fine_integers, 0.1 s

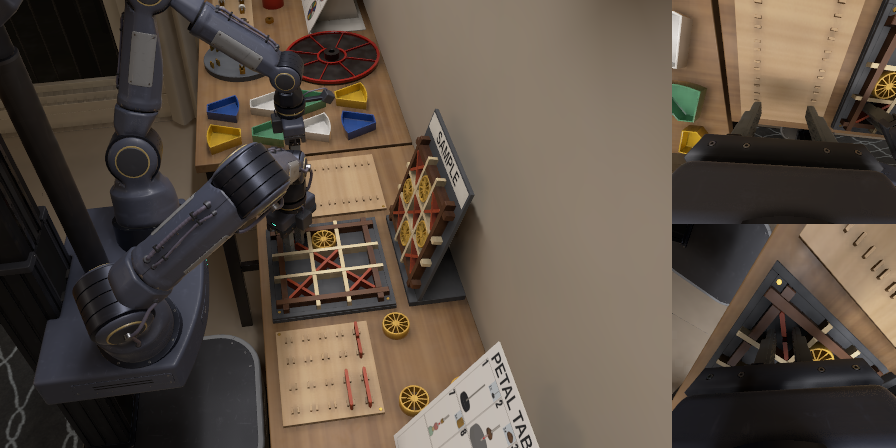R 377 71 23, 0 0 -100, 71 71 0, 22. L 401 274 111, 0 0 -100, 4 -100 0, 64. Base. Camera 372 -904 1073, 7 69 -72, 99 -13 -3
37656,7104,2347,-12001,-28992,15,2243,40135,27435,11149,-31388,-705,17,6382,0,0,0

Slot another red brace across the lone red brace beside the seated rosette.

37723,7077,3878,-12003,-28995,3,2243,40128,27457,11141,-31378,-705,16,6382,-1,-2,-2
